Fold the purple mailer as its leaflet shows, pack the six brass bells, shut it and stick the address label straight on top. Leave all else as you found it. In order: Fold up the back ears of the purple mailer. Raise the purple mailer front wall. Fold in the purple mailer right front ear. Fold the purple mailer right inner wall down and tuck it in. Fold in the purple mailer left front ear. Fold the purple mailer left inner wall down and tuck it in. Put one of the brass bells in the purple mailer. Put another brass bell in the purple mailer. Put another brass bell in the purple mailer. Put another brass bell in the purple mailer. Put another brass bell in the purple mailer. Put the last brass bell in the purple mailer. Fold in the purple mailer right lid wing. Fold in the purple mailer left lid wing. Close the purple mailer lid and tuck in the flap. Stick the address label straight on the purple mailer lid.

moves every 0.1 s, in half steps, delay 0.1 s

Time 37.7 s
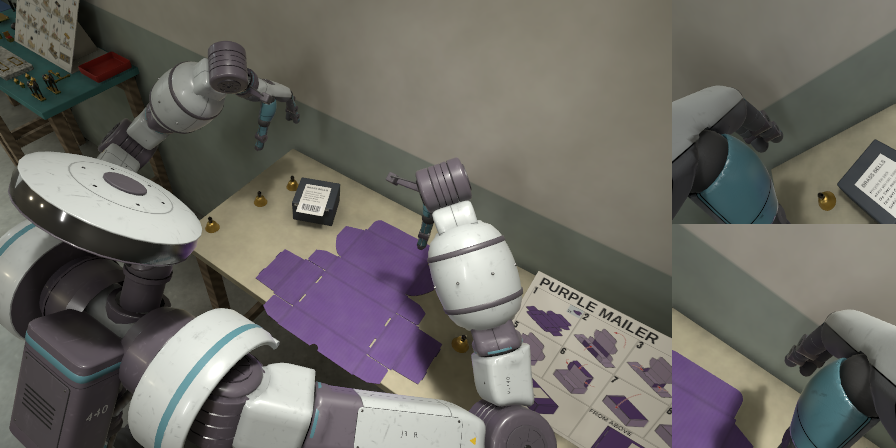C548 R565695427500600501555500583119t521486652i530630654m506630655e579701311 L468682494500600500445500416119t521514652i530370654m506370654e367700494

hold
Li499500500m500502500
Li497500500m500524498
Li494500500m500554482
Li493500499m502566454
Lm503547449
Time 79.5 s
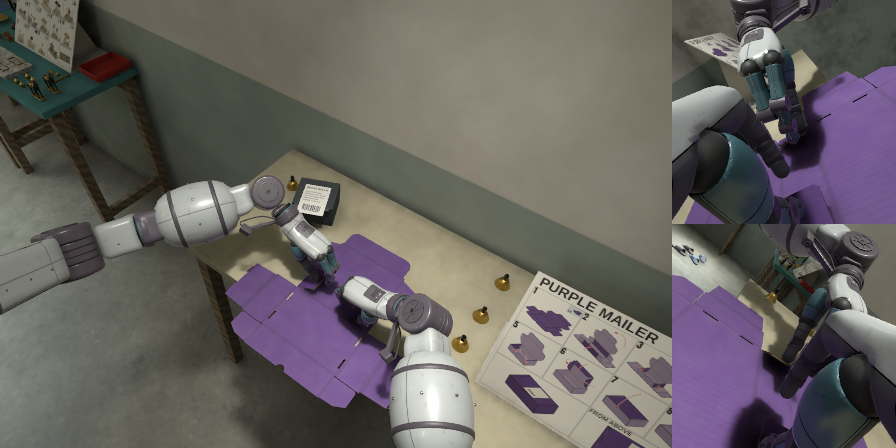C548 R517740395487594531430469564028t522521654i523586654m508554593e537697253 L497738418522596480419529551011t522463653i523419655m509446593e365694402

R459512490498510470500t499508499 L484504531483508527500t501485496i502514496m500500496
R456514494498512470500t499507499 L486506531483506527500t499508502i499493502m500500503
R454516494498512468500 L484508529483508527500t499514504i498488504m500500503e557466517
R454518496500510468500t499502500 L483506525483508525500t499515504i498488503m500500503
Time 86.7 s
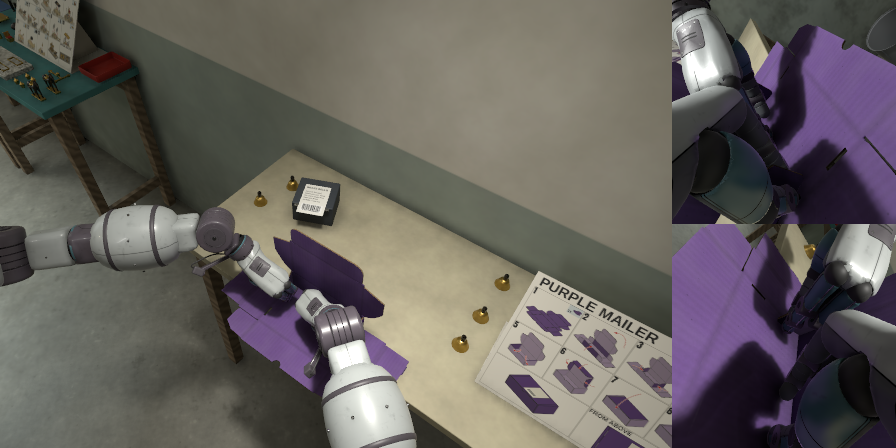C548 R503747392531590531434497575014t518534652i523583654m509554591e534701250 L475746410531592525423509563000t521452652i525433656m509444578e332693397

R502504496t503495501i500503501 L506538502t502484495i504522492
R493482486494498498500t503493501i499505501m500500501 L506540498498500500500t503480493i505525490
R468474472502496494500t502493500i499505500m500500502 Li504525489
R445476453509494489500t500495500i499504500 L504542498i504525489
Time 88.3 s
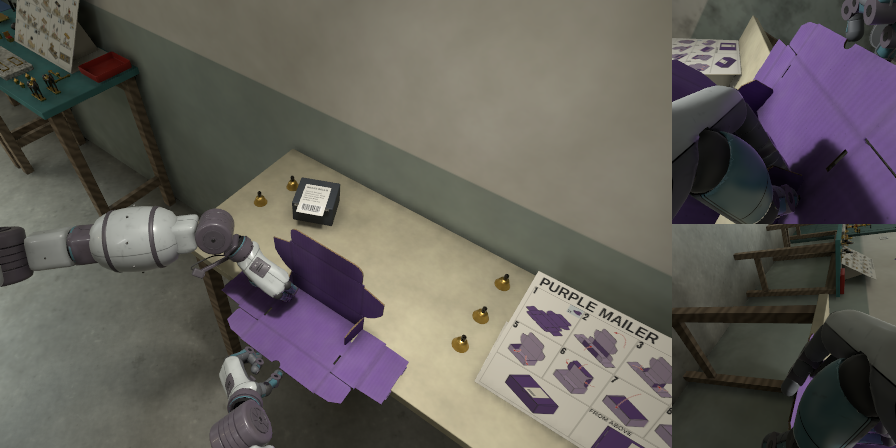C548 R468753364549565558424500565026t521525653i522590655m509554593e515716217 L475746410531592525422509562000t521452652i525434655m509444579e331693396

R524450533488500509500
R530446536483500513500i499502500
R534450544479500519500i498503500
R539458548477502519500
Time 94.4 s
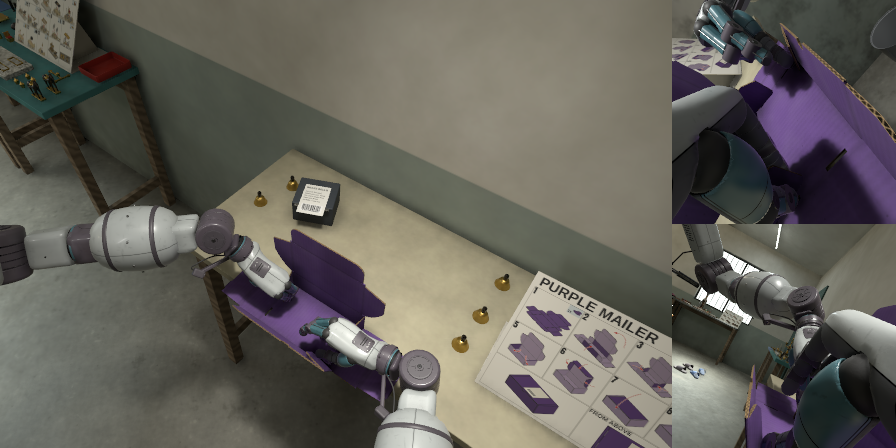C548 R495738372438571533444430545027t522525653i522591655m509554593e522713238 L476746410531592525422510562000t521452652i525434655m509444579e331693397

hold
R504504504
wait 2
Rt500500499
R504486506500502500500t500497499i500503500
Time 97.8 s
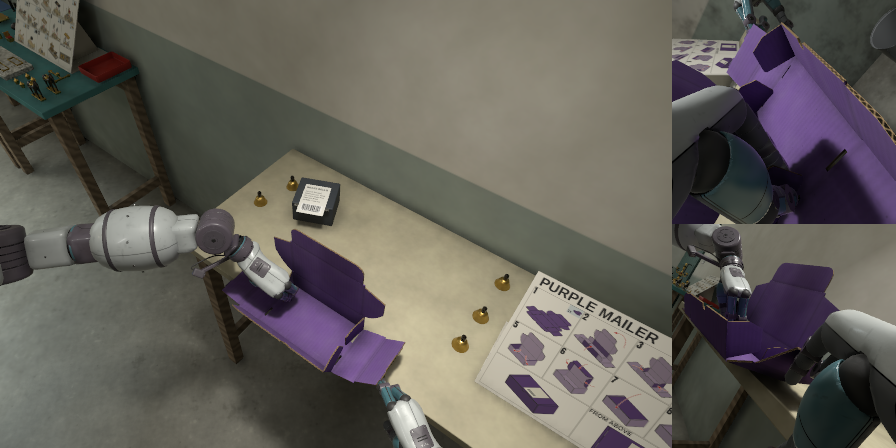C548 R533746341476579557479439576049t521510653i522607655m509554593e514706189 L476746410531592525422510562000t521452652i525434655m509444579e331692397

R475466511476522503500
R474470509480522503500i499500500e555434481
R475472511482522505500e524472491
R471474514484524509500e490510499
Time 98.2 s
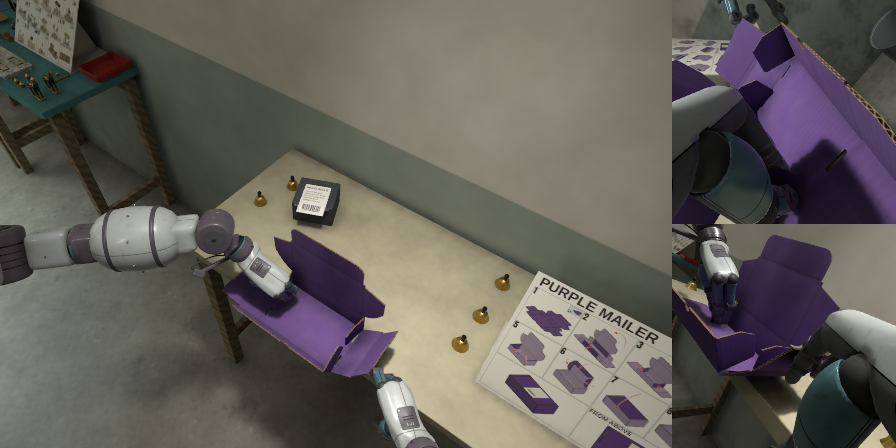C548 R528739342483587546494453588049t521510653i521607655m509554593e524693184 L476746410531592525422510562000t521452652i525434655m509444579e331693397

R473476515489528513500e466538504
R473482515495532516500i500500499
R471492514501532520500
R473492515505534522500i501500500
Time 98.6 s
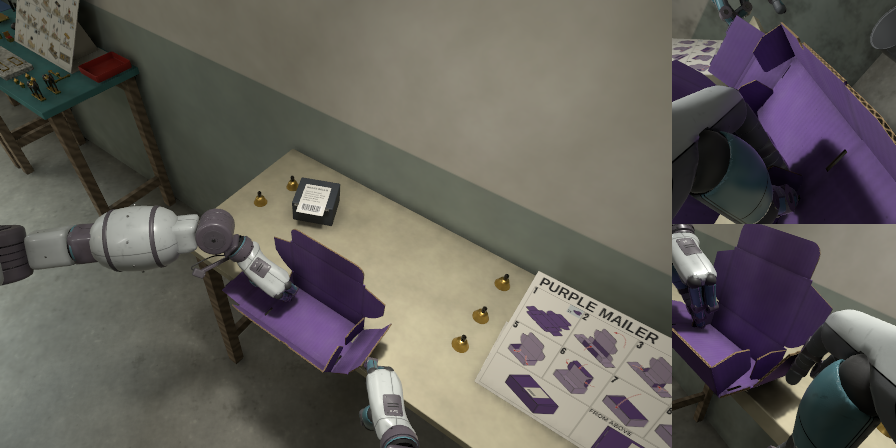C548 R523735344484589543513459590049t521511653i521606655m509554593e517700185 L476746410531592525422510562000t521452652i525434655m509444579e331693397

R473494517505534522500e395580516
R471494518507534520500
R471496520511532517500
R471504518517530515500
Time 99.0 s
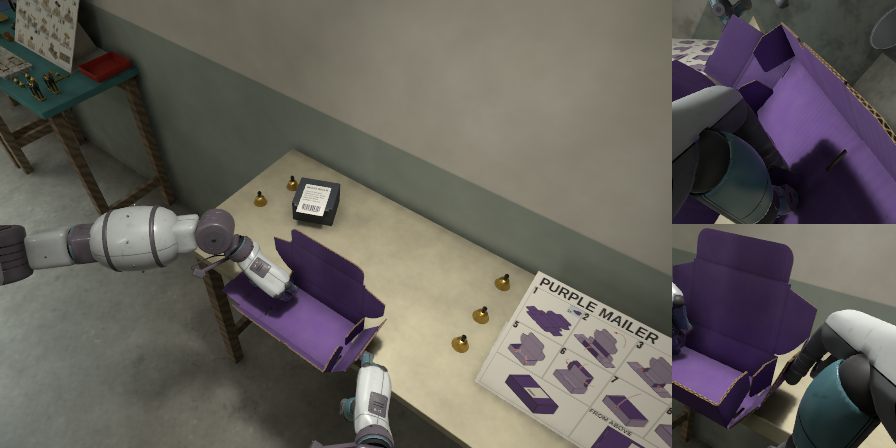C548 R517732347482584551541459582049t521511653i522606655m509554593e496717187 L476746410531592525422510562000t521452652i525434655m509444579e331693397

R471506518523528511500
R471508518527528511500
R469510522527528511500i501500500
R467510524526528509500
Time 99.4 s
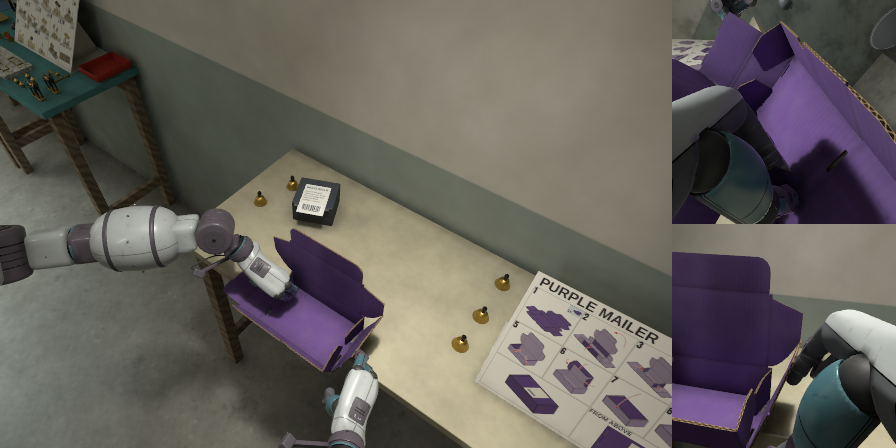C548 R510731350488571569563452561049t521511653i520607654m509554593e457732194 L476746410531592525422510562000t521453652i525434655m509444579e331693397

R471508522522522507500
R483508517i503497501
hold
Ri503496501
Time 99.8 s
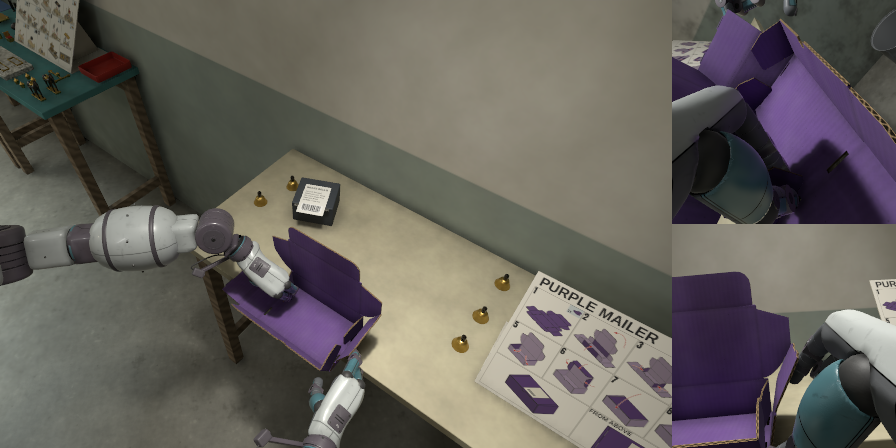C548 R507731353495562579573448545050t522511653i520608654m509554593e439734200 L476746410532592524422511562000t521453652i525435655m509444579e331693397

R495506512498496500500
L502542500
Ri504496501
R498508508
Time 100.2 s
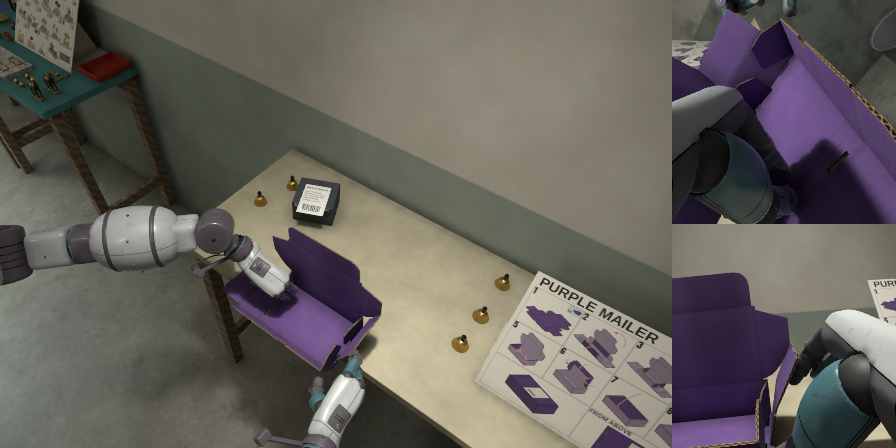C548 R507731353495561579573448545049t521511653i520607654m509554593e438734200 L476746410532592524422510562000t521453652i525435655m509444579e331693397

R506510504
R512512499i504496501
R516512497
R512508497 L504542498502498508500
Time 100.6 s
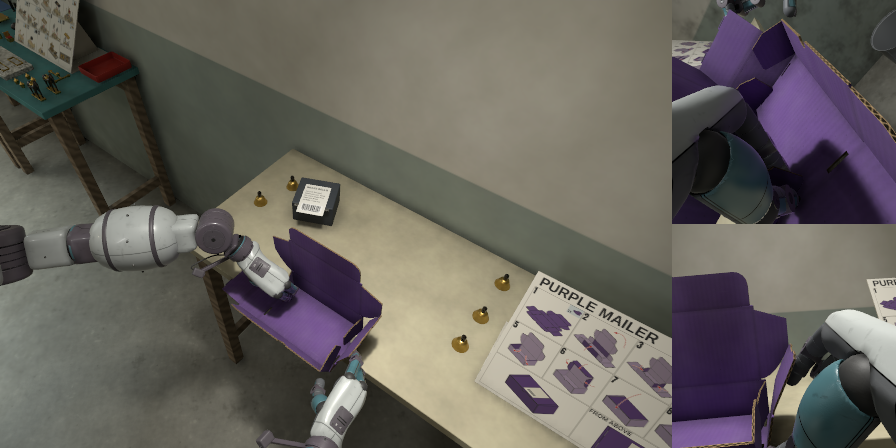C548 R508732352495561579573449545048t521511653i522604655m509554593e440734199 L476746410532592524422511562000t521453652i525435655m509444579e331693397

R506506500i502499500 L506540496507494516500
Ri501501500 L506540496511492521500
L508540496513492525500
R502502506i500503500 L506540498513492521500
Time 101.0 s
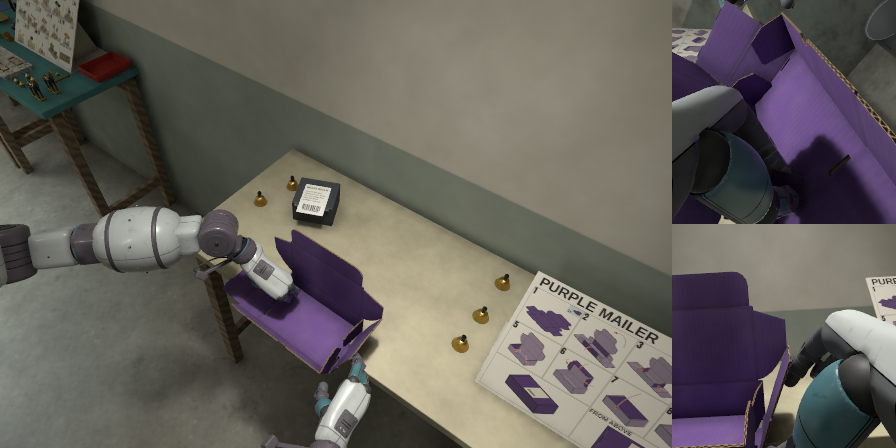C548 R509733351494562578572449546047t522510653i523602655m509554593e443733197 L476746409522592532419500559000t521454653i525436655m509444579e336693398

hold
Ri499504500 L496542502502498508500
hold
Ri499503500
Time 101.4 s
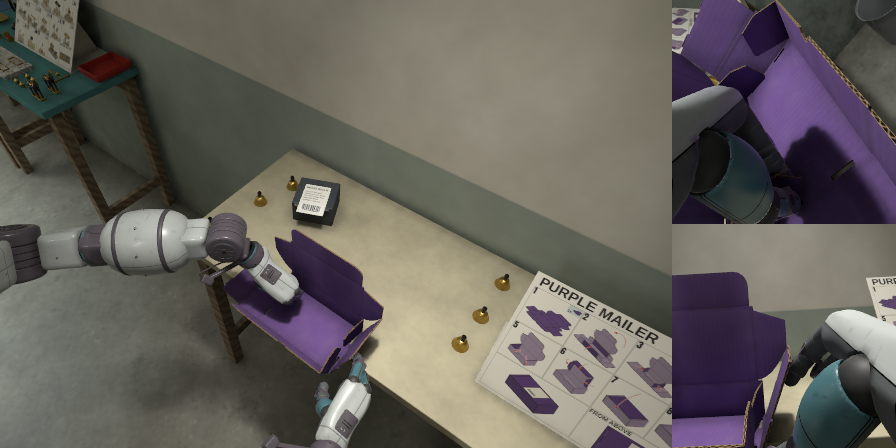C548 R510733351494562578572448546048t522510653i523604655m509554593e443733197 L477746409516592536417492556000t521456654i525437654m509444579e338693398

Ri500503500
R506506502
R512508495
R514508495i500501499 L494536504496504500500
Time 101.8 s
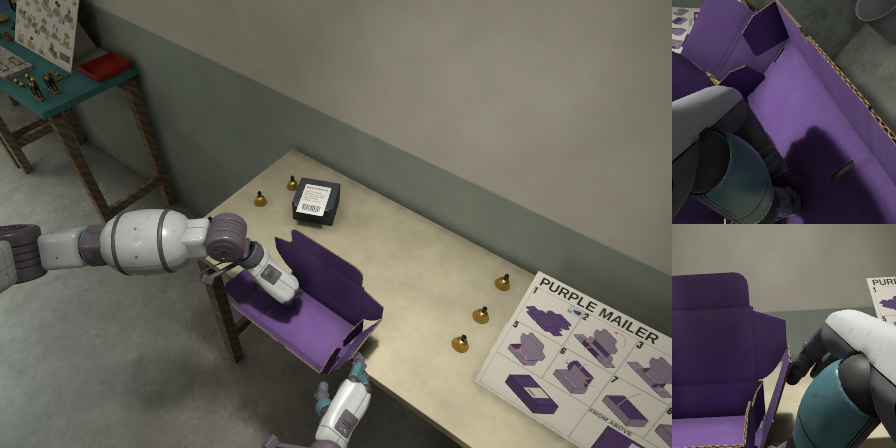C548 R510733350494562578572448546049t521510653i522607655m509554593e444733196 L477746409516592536417493556000t521456654i525437654m509444579e338694398

R510506499500500500500i499500499 L492526506492508494500
L490518507487512489500
L490508507487512487500
L494502504489510489500
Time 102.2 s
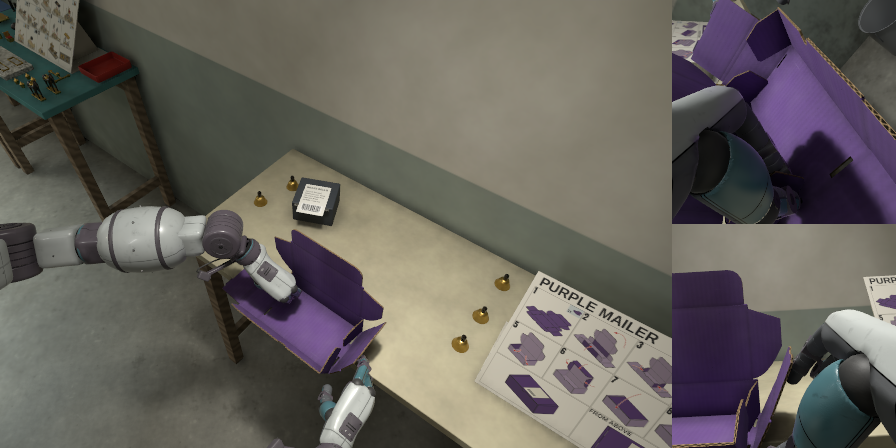C548 R512734350494562578572448546049t521511653i521607654m509554593e445733195 L476746409523592530420500560000t522455653i525436655m509444579e334692398

L500500502491508490500
Ri501499500 L500500502
Ri501499501 L500502502498502498500
hold
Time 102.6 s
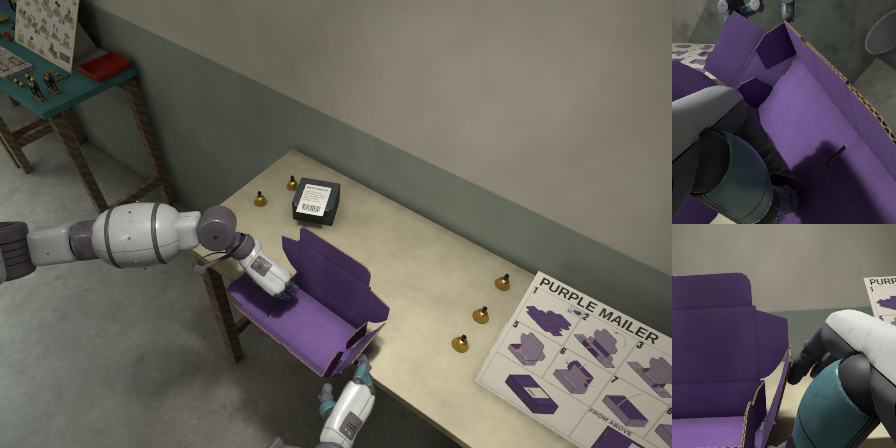C548 R512733350494562578572448546049t521511653i521607654m509554593e445733195 L476745410531592523424509564000t520454653i525437655m509444579e331692398

hold
Ri500499500
hold
R498504498
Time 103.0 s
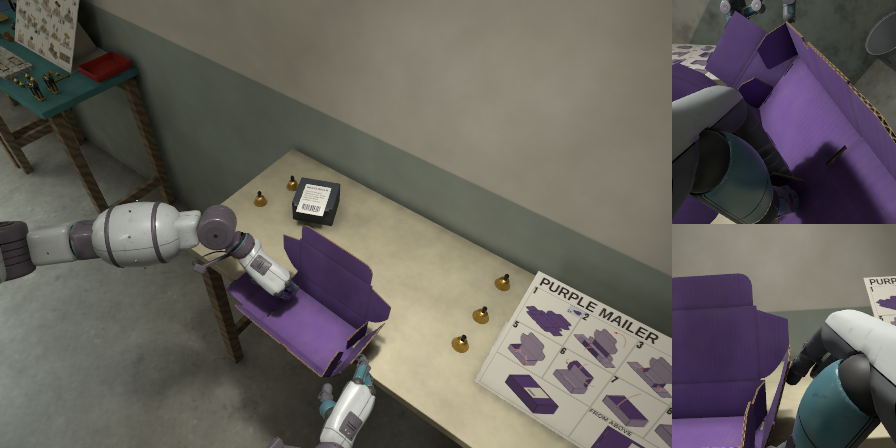C548 R512733350494562578572448546049t521511653i521606655m509554593e445732195 L476745410531592523424510564000t520454653i525437655m509444579e331691398

R496506496
hold
hold
hold
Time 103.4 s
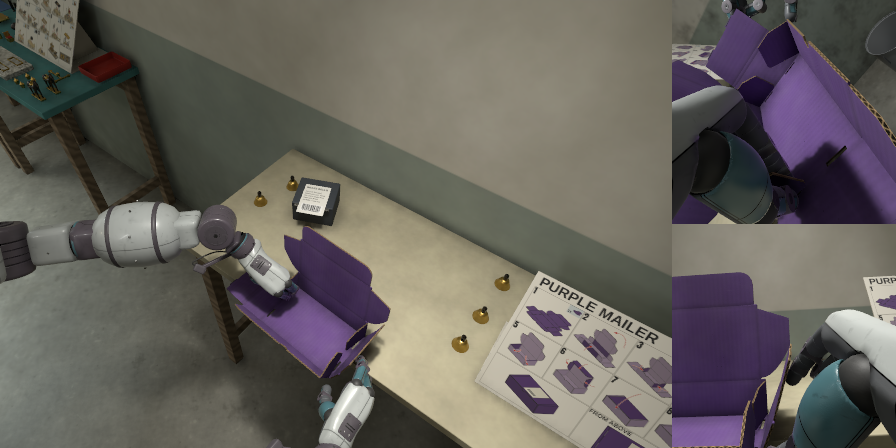C548 R511734350494562578572448546049t521511653i521605655m509554593e445732195 L476745410531592523424510564000t520454653i525437655m509444579e332691398

L500510500500504500500
L502514502500508500500t505478492m500500499
Re523494485 L502512502500508500500
R498502500e547488473
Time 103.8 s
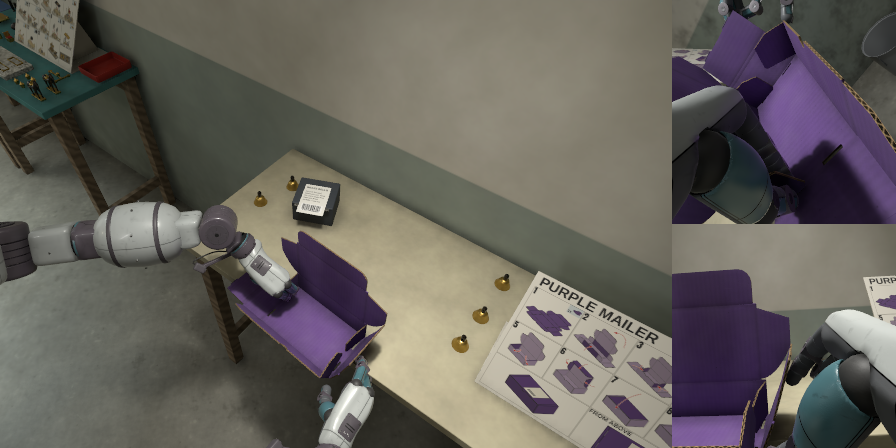C548 R511734349494562578572448546048t521511653i521605655m509554593e445732194 L476746410532592522426510567000t520453653i525437655m509444579e332692398

Re557484471
Re557484473
Re557484475
Re555484477
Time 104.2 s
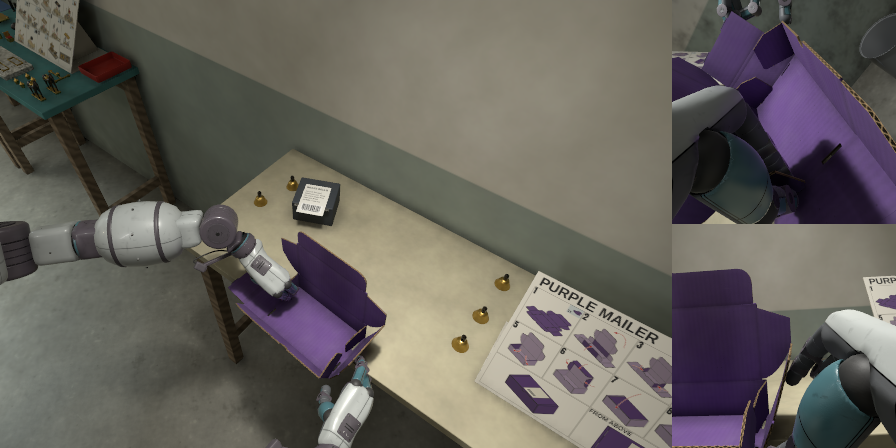C548 R511734349494562578572448546049t521511653i521605655m509554593e455729189 L476746410532592522427510567000t520453653i525437655m509444578e332691398

R500502502e555482481
Re555480481
Re557480483
R496504500e547482485 L500508500
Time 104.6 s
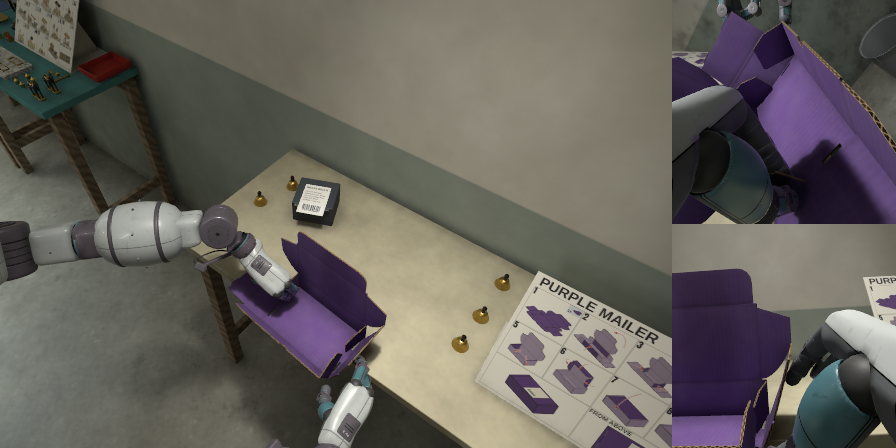C548 R511734349495562579572448546049t521511653i521605655m509554593e466726185 L476746410532592522427510567000t520453653i525437655m509444578e332691398

R492502498500502500500i500500499 L500510500
R486498497500508500500 L500512500
R480496499498510500500
R476494503498510500500i501501500
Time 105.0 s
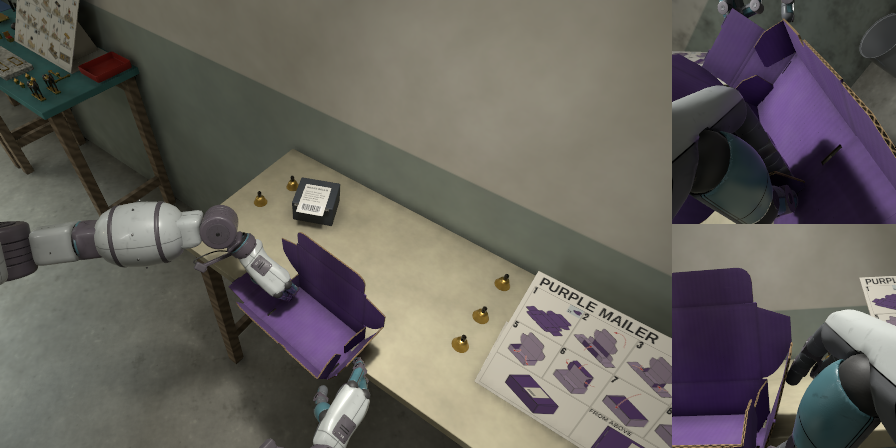C548 R509733349498562579574448543049t522511653i521606654m509554593e464726184 L476746410532592522427510567000t520453653i525437655m509444578e332692398

R477492511500506500500
R477494519500504500500i501500501
R482496529500506502500 L500512500t507479492i504521491
R486498537500508502500 L500516500
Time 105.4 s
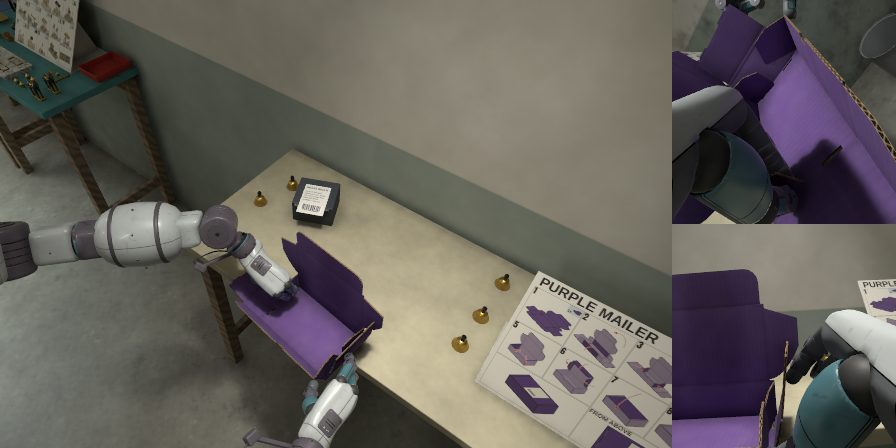C548 R504732351501562578576448540049t521510653i522607654m509554593e457728187 L476746410532592522427510567000t520453653i525437655m509444578e332692398

R486500543500510502500i500499500 L500522500
R488502541500508502500 L500528500
R493504526500506502500 L500532500t504479492i504522490
L500536500
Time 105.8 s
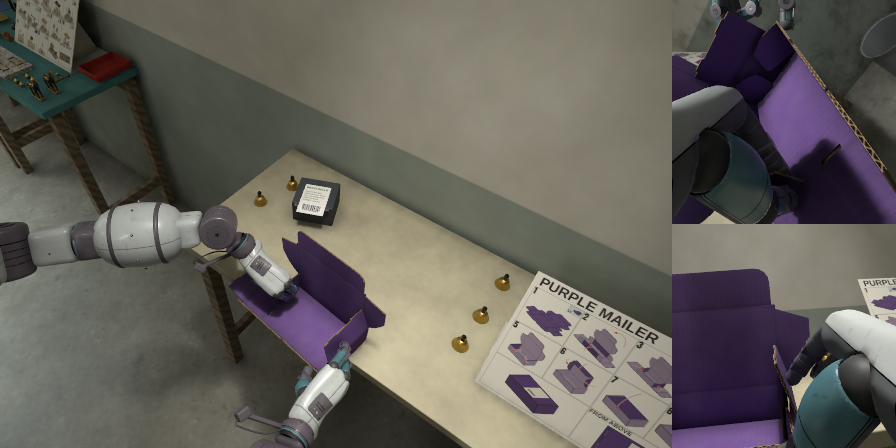C548 R502732359505562579579449535049t521510653i521605654m509554593e447733198 L476746410533592522427510567000t520453652i525436655m509444578e332692398

R502504506
hold
hold
Ri501500501
R503500510498498500500t501500501
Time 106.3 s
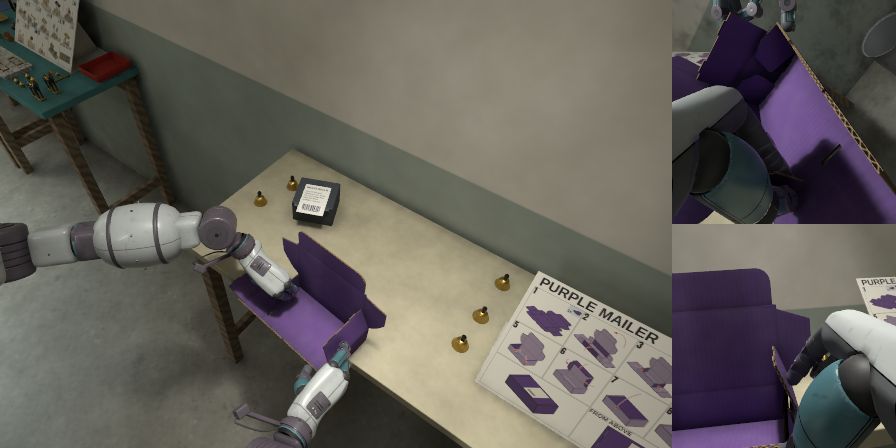C548 R502732359506562579580450534049t521510653i521606654m509554593e444734200 L476746410533592522426510567000t520453652i525436655m509444578e332692398

R505500524492498500500e539506516
R508500536486498501500e558508529
R506502540478494501500t501505500i501498500m500500499
R500504536474490501500t501507500i501495500m500500497
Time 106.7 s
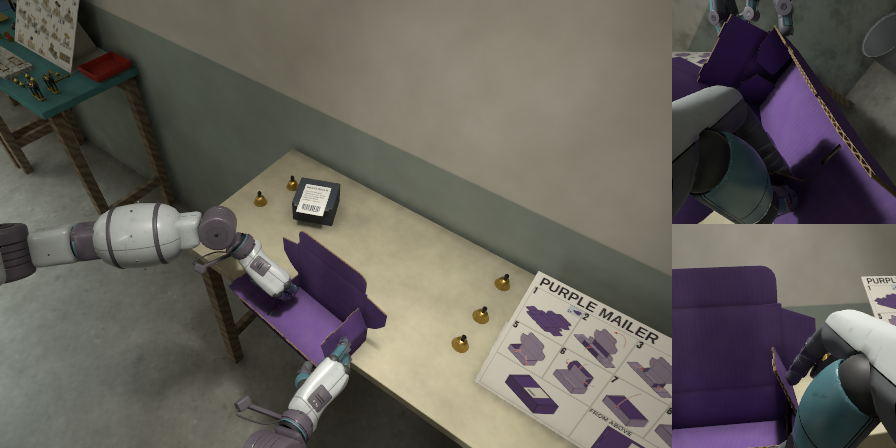C548 R502732361505565576579451536051t521509654i521606655m509554593e450735203 L476746410533592523426510567000t520453652i525436655m509444578e332692398

R500508530468486500500
R499510526464484498500m500500497 L500536500
R503512524460486498500m500500497
R505514520460486498500t501507500i501496500m500500497
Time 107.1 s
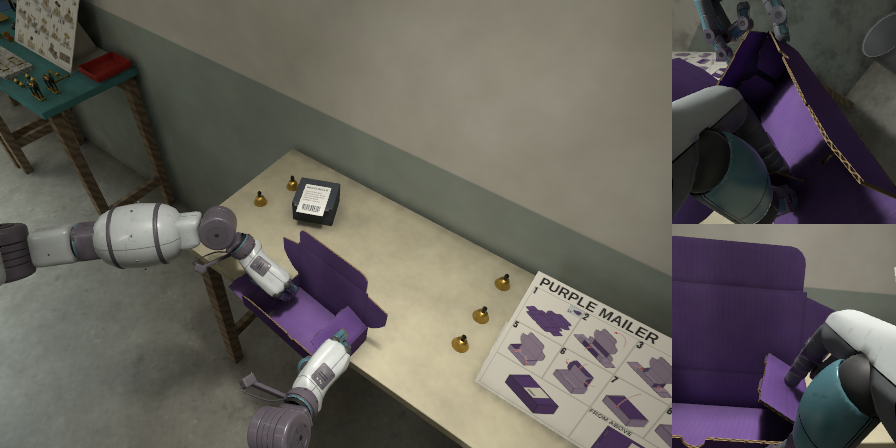C548 R502733366500579561576460551045t521512654i521602655m509554590e469734209 L476746410533592523426510567000t520453652i525436655m509444578e332692398

R507512518462484498500m500500496
R507512514464484498500t500507499i500496499m500500496
R507512510476488499500i500496500
R506510506t499503500i500498500
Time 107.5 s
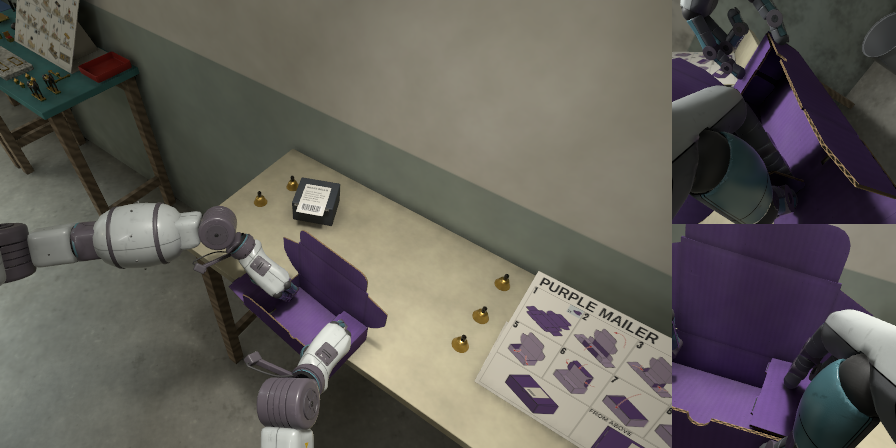C548 R502734367498593537569474568041t523516653i521601654m509554585e488731222 L476746410533592522426510567000t520453652i525436655m509444578e332692398

Ri500499500m500500501
Rt498501500m500500502
Ri501500500m500500503
Rm500500503
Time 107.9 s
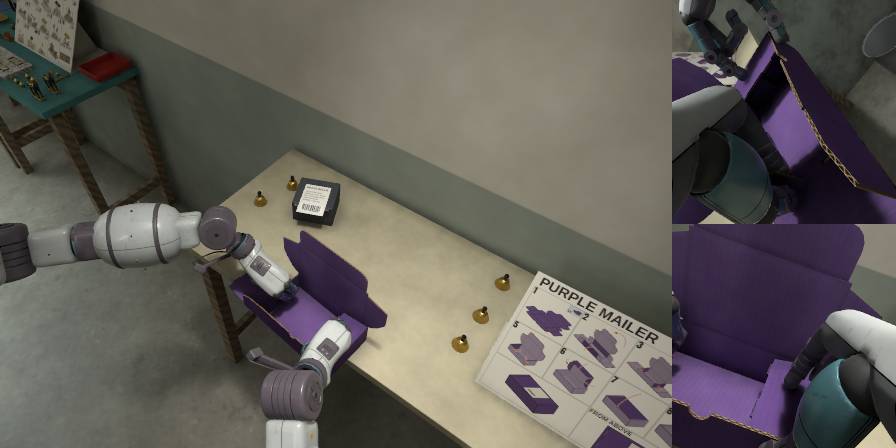C548 R502735367497593536568476570041t523515654i521601654m509554586e489731222 L476746410534592522426511567000t520453652i525436655m509444578e332692398

Rt499501500i500501500m500500503 Lt502486495i502515494
Lt501497499i501504499
Rm500500502 Lt501500500i500499500
Lt500501500
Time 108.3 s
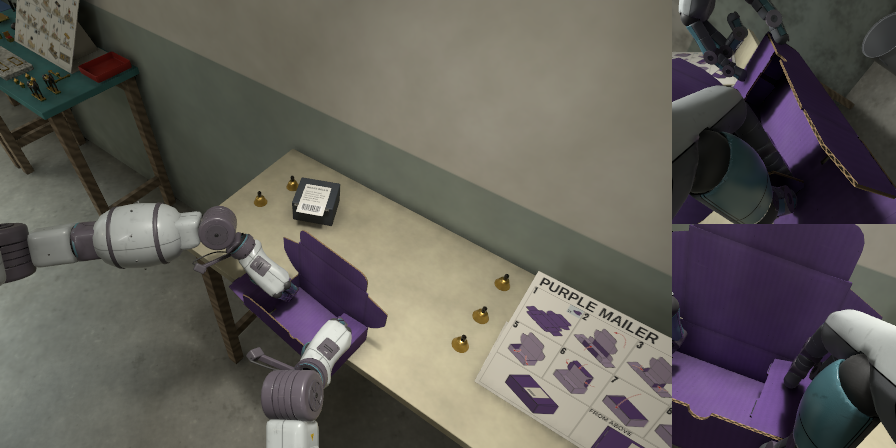C548 R502735367497593536568476570042t522515653i522601654m509554589e489731222 L476746410533592522426511567000t519453652i525436655m509444578e332692398

Lt501501500i500498500
Rm500500501 Lt501501500i500498500
Lt501504500i500495500
Lt502509501i499487500m500501505
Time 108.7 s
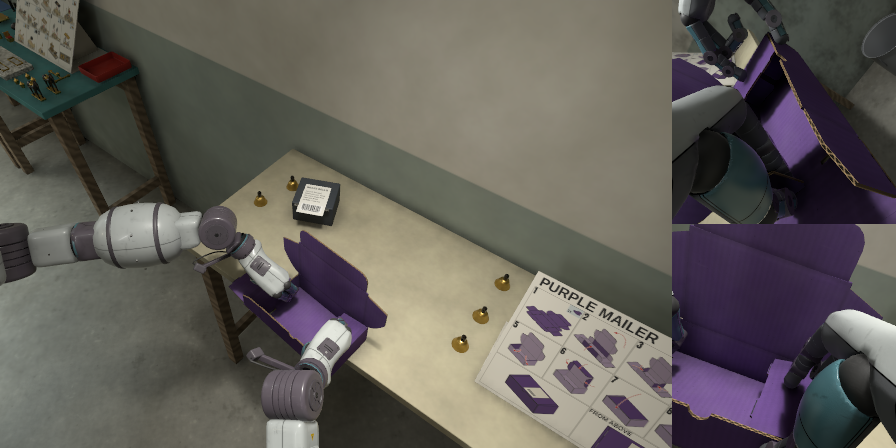C548 R502735367497593536568476570042t522515653i522601654m509554590e489731222 L476746410534592522427511567000t519454652i525435654m509444578e332692398

Lt502513501i498483500m500503506
Lt503515502i498481501m500501510
Lt506516503i498484502m500501509
Lt506508503i499494501m500499513
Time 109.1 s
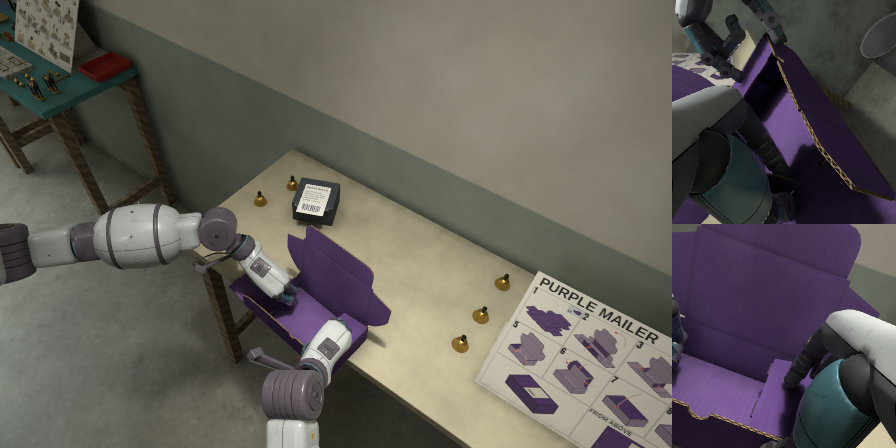C548 R502735367497593535568476570042t522515653i522602654m509554591e489731222 L476747409534592522427510568004t516458650i524422653m509446581e332692397

Lt506503503i500501501
Lm499500509
Lt506501502i500504500
Lt506502501
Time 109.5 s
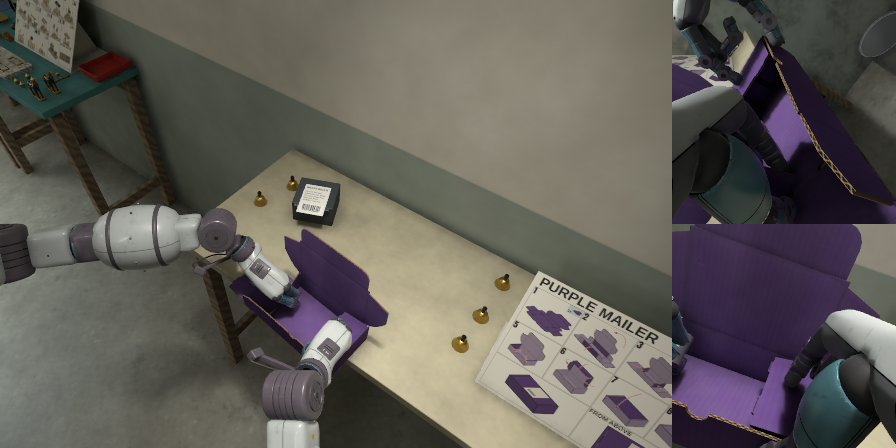C548 R502734367497593536568476570043t522515653i522603654m509554591e489731222 L476746409534591523427510568009t515460652i523417655m509446588e332692397

Lt507495499i501507498m500500503
Lt507490498i502513497m500500499
R502508502494498500500m500500501 Lt507487497i502514496m500500497
R498508492484488499500 Lm500500497
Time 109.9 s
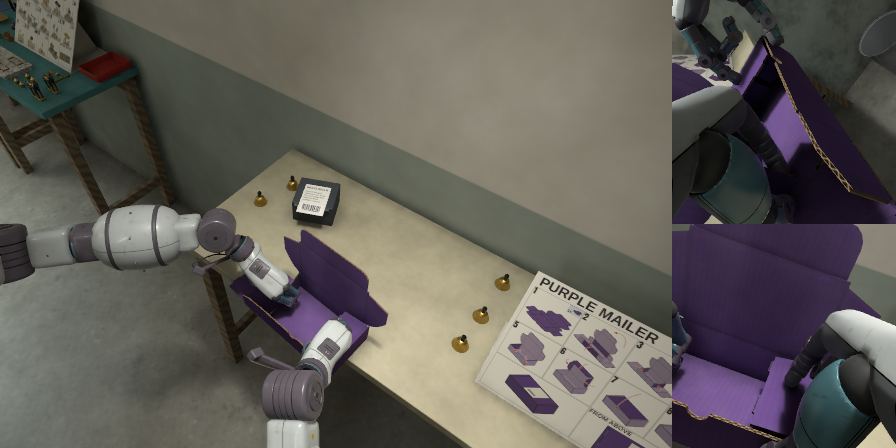C548 R502735367497593536568476570043t522515653i522603654m509554591e489731222 L476747409534591523427510568003t516457651i524422654m508446587e332692397

R495508486476478497500 Lt505495499m500500496
R499506486476470495500 Lt503498500i501507499
R503506490480466497500t500496500i500500501m500500501 Lt503500500i501505499m500500497
R510506493484464497500t500494500i500501501 Lt502501501i500503500m500499497
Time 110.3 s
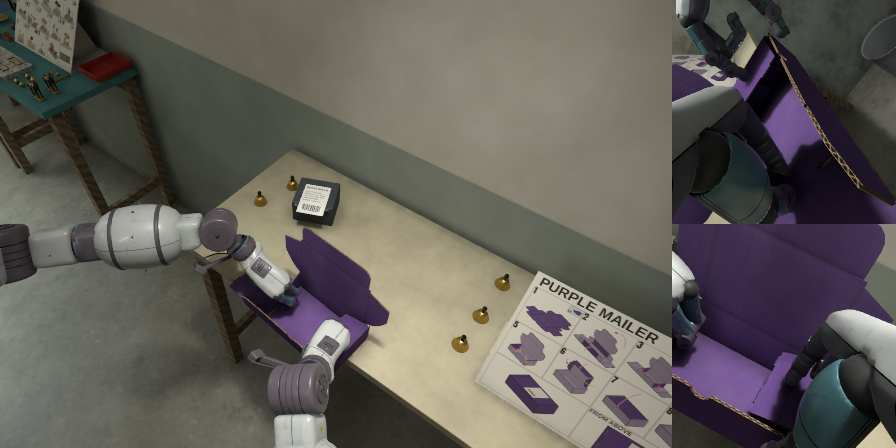C548 R501735364496597523557483581043t522516653i521605654m509554592e498727223 L477747409534592522427511568000t520450650i524426653m508445582e332692397

R514506497488462497500m500500501 Lt502503501i500502500
R518506499490462497500 Lt502505502i500500501
R520506501490462499500i500498500 Lt502506502i500499501m500500501
R518506503490462497500 Lt501507503i499498501m500501503
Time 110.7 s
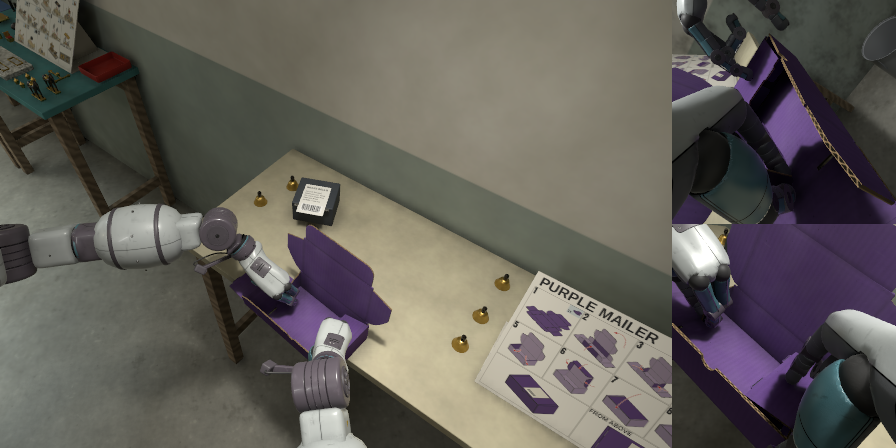C548 R503735362495599514533489594049t522510654i521607655m509554593e512719222 L477747409534592521427512568000t520449650i524425653m508444579e332692397

R518506503492462494500 Lt501508503m500501504
R518508503494462494500i500498500 Li499497501m500501505
R518508505496462494500i500498499 Lt501512503m500501506
R518508505496462492500 L498532508t501509503m500501507
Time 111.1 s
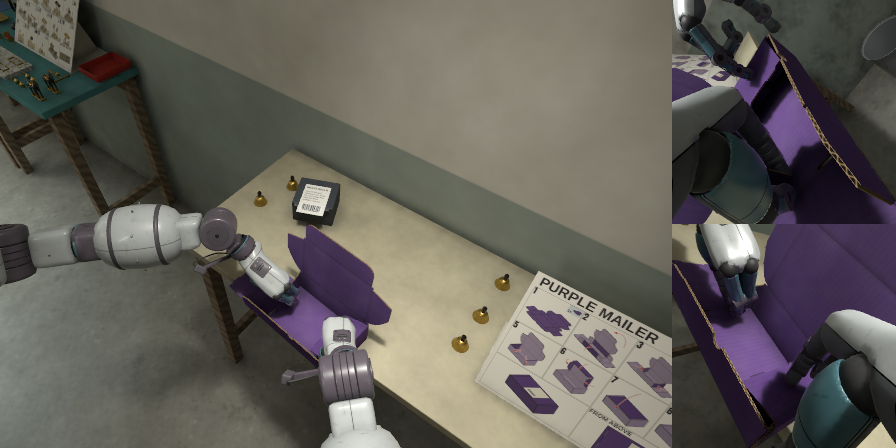C548 R506735362497600508505493600049t522510654i521606655m509554593e524710223 L476747409534591521427511568000t520449650i524425653m509445581e332692397

R516508505496462492500 Li499497501m500500507
R516508507498464492500
R517506509498468492500 Lm500499506
R510508507496480496500i501498501 Li500498501m500500506
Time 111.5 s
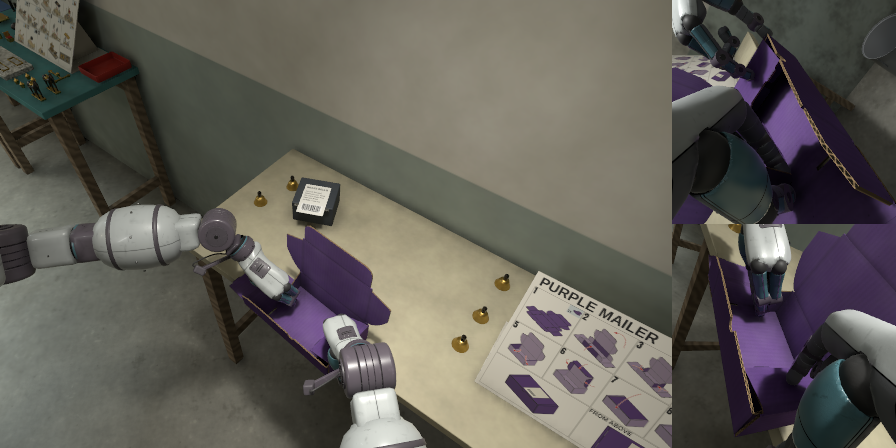C548 R509735362502600506478494597049t522510654i521606654m509554593e531703224 L476747409535591522427511568000t520449650i524423654m509446584e332692397

R506506506
Lm500500506
hold
hold
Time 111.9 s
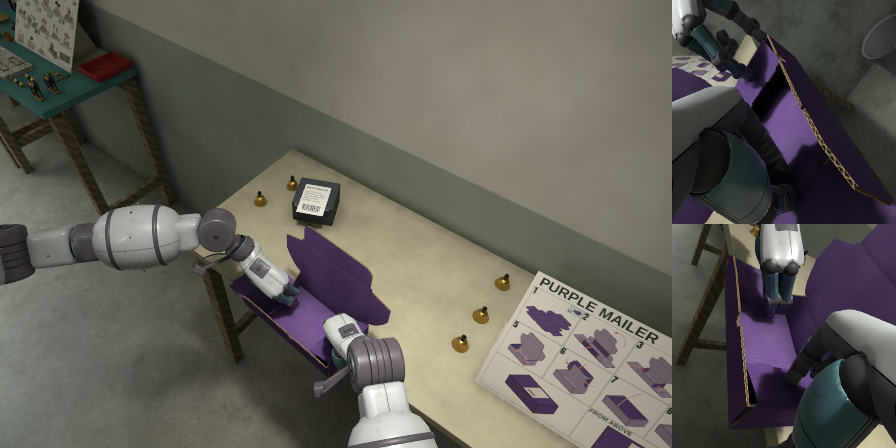C548 R510735362504600506469496595049t522510654i521605655m509554593e534701226 L476746409535591522427511568000t520449651i523422655m509446586e332692397

R507510512498486496500t500502500i500496500
R511512517496472492500t500506500i500493500
R513514519495466490500t500509500i500491500
R511514519495466490500t499511500i500490500
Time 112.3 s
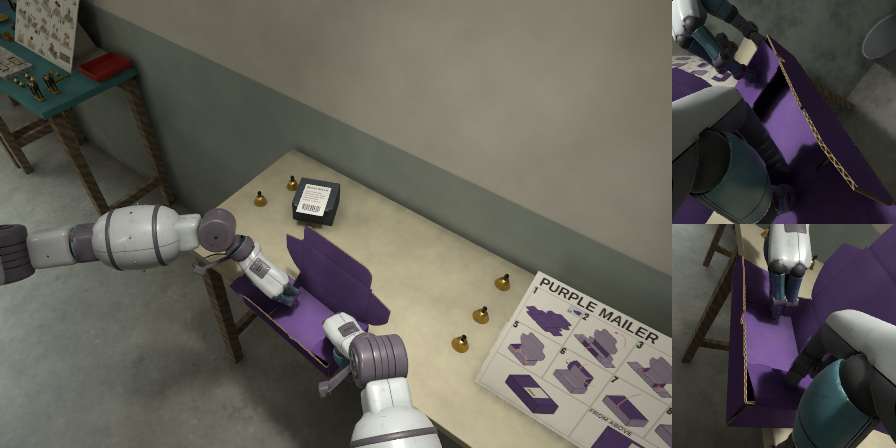C548 R511736364507600505457498590043t522514654i522601655m509554593e536699230 L476746409535591522427511568000t520449651i523422655m509447586e332692397

R509514520495464490500t499510500i500494500
R509516522495464490500t500510500i500502500
R509516522497466490500t500499500i500498500
R507516520497468490500t501500499i501494499m500500498
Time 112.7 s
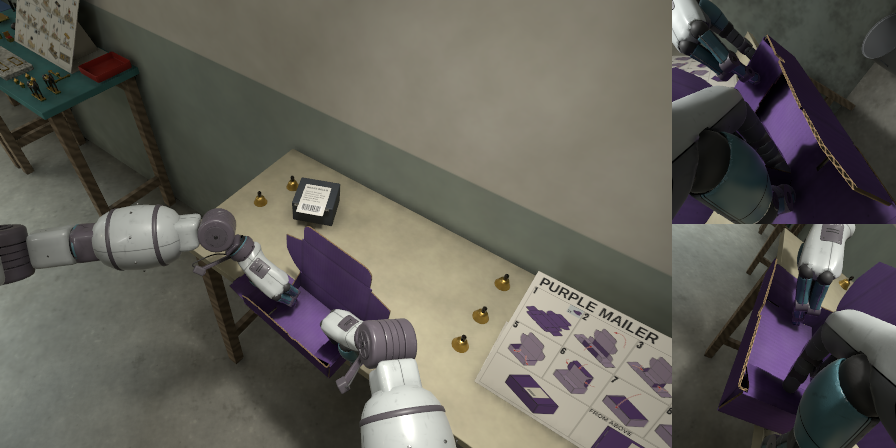C548 R513737367512599506438503578029t521525654i522595654m509554593e538696236 L476746409535591522427511568000t520449651i523422655m509447586e332692397

R505516514498480492500m500500497
R501516512t500504499i500493500m500500497
R499518510500500498500i500495500m500500498
R499518510t500503500i500496500m500500498
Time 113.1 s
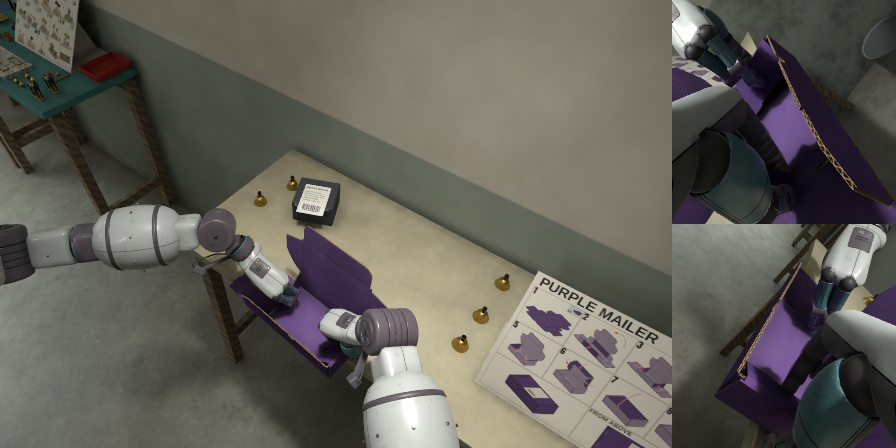C548 R513739369516598507427507568026t522525653i522589654m509554590e539695241 L476746409535591522427511568000t520449651i523422655m509446586e332692397

R501518510500500498500t500503500i500496500
R501518510498500498500t500503500
R500514508498502498500t500503500i500497500
Rt500503500i500497500
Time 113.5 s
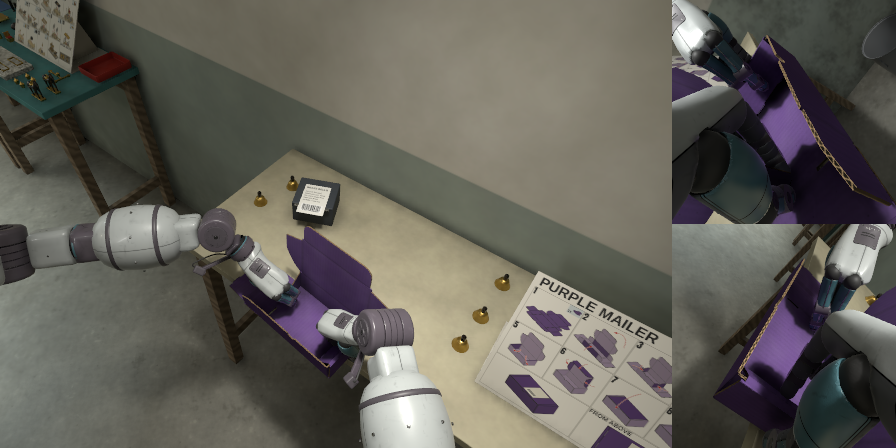C548 R512741370517598508427508567020t522529653i523585654m509554588e538696242 L476746409535591522427511568000t520449651i523422655m509446586e332692397

Rt500503500i500496500
Rt499499501i499503501m500500503
Ri499504501
Rt500500501i500503500m500500505
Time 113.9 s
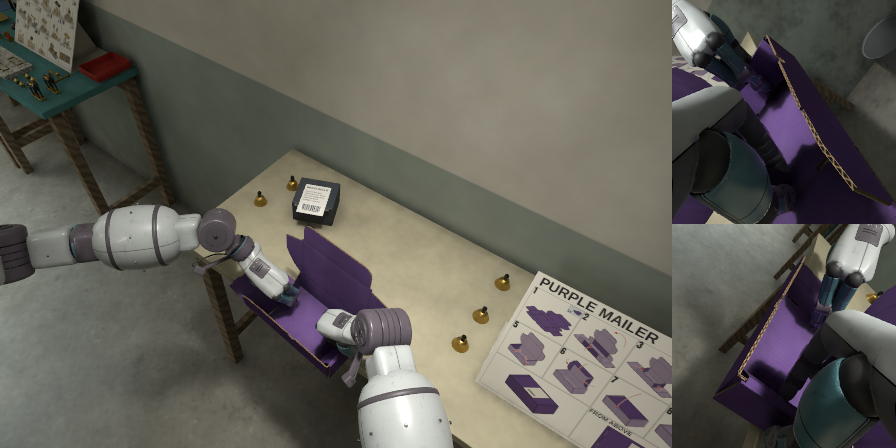C548 R512742370518598507427508568017t522531653i523583654m509554588e538697242 L476746409535591522427511568000t520449651i523422655m509446586e332692397

R504510504t500505500i500499500
R506514502t500507500i500499500
R508514500t500506499i500501500
R508510500t500505500i500501500
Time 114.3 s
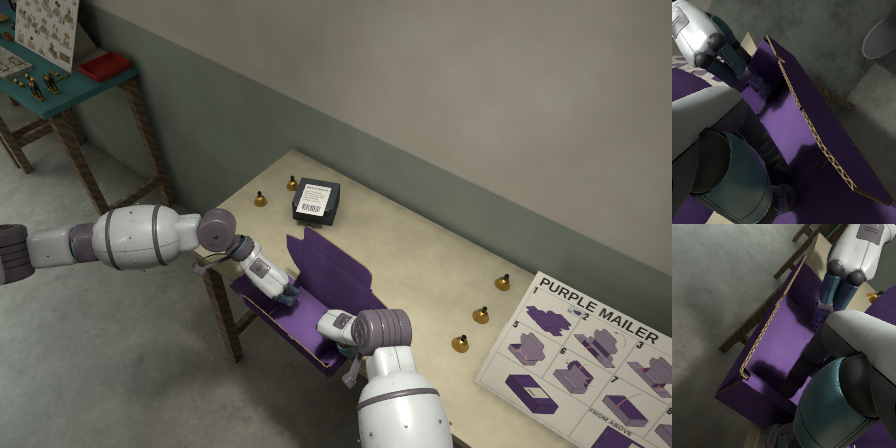C548 R512743370518598507427508568016t521534654i522587655m509554593e538697241 L476746409535591522427511568000t520449651i523422655m509446586e332692397

R508510500t500505500
R508510500
R510508499t500500499i500499500
R510508499t501513496i502485497m500500497
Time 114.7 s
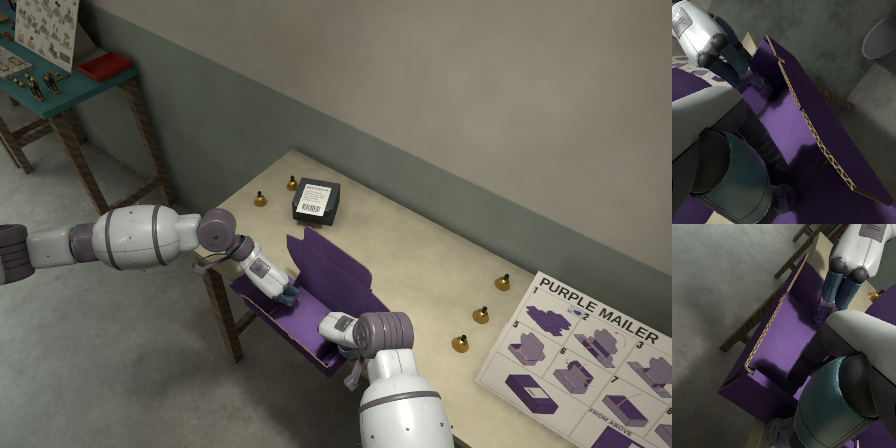C548 R513743369518598507427508568012t521539654i522588655m509555593e538697240 L476746409535591522427511568000t520449651i523422655m509446586e332692397

Rt503525491i505472492m500499496
R510508499t504533487i506465488m500499496
Rt504532487i504475491m500500496
R508506500502500502500t504533486i504474490
